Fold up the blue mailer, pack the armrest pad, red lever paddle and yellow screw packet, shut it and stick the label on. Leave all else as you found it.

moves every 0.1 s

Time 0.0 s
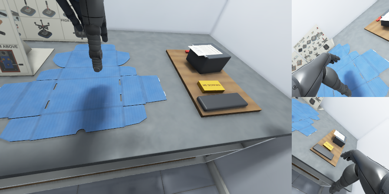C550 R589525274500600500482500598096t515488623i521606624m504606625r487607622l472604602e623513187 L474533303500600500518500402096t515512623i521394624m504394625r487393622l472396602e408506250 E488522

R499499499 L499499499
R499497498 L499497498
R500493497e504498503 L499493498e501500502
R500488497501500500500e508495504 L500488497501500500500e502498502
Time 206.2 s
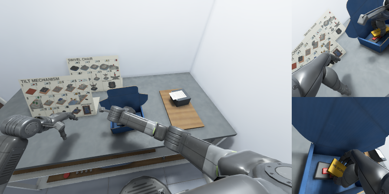C546 R463663352500600500530500595045t515515624i521575625m504575625r487574622l472590609e530617296 L396636320500600500498500400096t515510624i521398625m504396625r488395622l473400605e382614223 E486545

Rt499500500i500499500m500499500r500500501 L509490516498495500500t500486501i500509500m500511500r500510500l499511505
Rt500499500i500501500m500501500r500501500l500501500 L516484530497491499500t500486501i500509500m500512500r500511500l500511504
R501498500t500499500i500502500m500502500r500502500l500502499 L521480542496488499500t500489500m500512500r500511500l500511502
R501493500t500499500i500502500m500503500r500503499l500503499 L524477549497487498500t500490500i500507499m500512500r500511500l500512500
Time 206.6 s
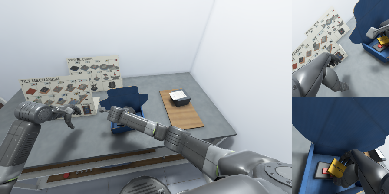C546 R464662352500600500530500595049t515513625i521577625m504576626r487575622l473590609e530618296 L401631332502600495510495401072t515495625i521408626m504409625r488407622l473413610e387614241 E486545

R501485500t500498500i500503500m500503500r500503500l500504499 L525477551498488497500t500489499i500509499m500512500r500511500l500511500
R502472500t500492500i500509500m500509500r500511500l500507497 L529478549501491495500t500489500i500510500m500512500r500511500l500503500
R504462499501500501500t500493500i500509500m500509500l499507497 L533480545504494493500t500490500i500511500m500510500r500512500l500503500
R512456498504500502500t500496500l499505498 L538484536506497490500t500497500i500511500m500505500r500505500l500502500
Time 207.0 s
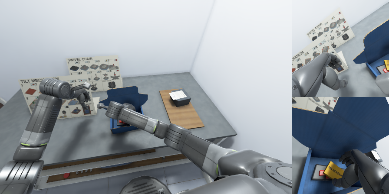C546 R464652351499600501530499595062t515507625i521585626m504584626r487585622l473595607e530616298 L413622352510599496523494403046t515483625i521420626m504424625r488422622l473422610e398610263 E486545

R522454497508501503500l499502499e523498509 L542487527508500489500t500498500i500505500m500503500r500505500
R534454497511501504500l500499501e534500508 L535491517508501491500t500501500m500501500
R542455498513501505500l500497501e542501505 L525495508506501494500t500495499i500501499m500502499
R546457499514500505500l500497501e546500503 L513497502t500498500i500502500m500501500
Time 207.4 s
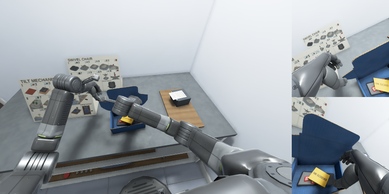C546 R476633351494599516531487594066t515506625i521587625m504587626r487587622l472595607e544616301 L427618361523597505522500403039t515481624i521425625m504427625r488426622l473424609e406611268 E486545

R546458501514498505500l500497501e548497503 Lt500497500i500502500
R548460505512495504500l500499501e552493502 Lt500493499i500504500m500502500
R546463510509492503500e554488500 Lt499500500i500501500m499500500
R540469518505488503500l499500500e553483499 Lt500502500
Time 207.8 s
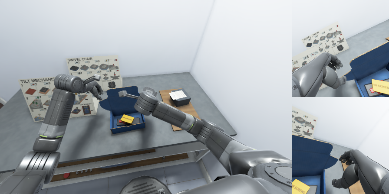C546 R495616354486594532526472592066t515506625i521587625m504587626r487587622l473590609e565613301 L429618361523597506522500403031t515475624i521429625m504428625r488427622l473424609e406611269 E486545

R530479524499483502500 Lm500499500
R513492531493479500500 L500500499
R497502534488478500500
R483511534485480500500
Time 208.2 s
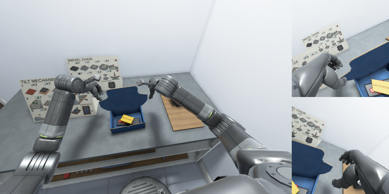C546 R501612366477596518499481598066t515506625i521587625m504587626r487587622l472590609e578605304 L428618361523597506522500403036t515479624i521428625m504428625r488427622l473424609e406611269 E486545

R476514530485482500500
R478512521488486500500
R485508511493492500500
R492504504497496500500
